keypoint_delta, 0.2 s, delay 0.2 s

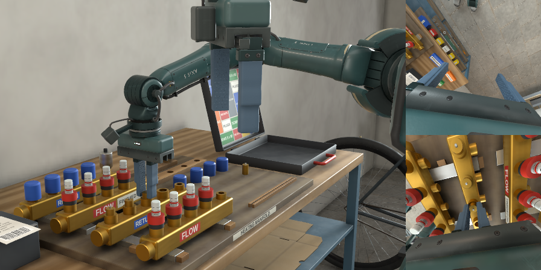R -118 382 1084, 0 100 0, -84 0 55, 17. L 33 118 607, 0 100 0, 20 0 -98, 110. Base. Camera 480, 0 24 97, 100 0 0

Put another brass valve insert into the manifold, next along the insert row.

R500500500513500492487500508 L500500500
